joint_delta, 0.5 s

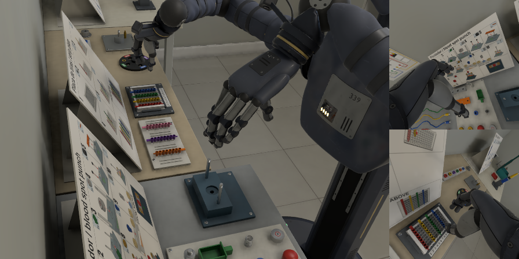R joints 89 87 -77 120 59 -113 102, 404 -501 129, 0 -1 -100, 18 -98 1, 35, tips 15 21 125, 24 72 126, 6 71 125, -10 41 66, -22 39 59. L joints 120 30 -76 101 86 -101 69, 494 82 336, 0 0 -100, -100 0 0, 96, tips 15 12 123, 21 -106 124, 4 -106 125, -13 -107 122, -28 -104 102. Torso joints 580. Camera 859 502 742, -43 -66 -61, -87 49 8

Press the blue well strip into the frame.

R507504510503510504475501t500500500i500500500m500500500r500500500l500500500 L500500500501500500501500
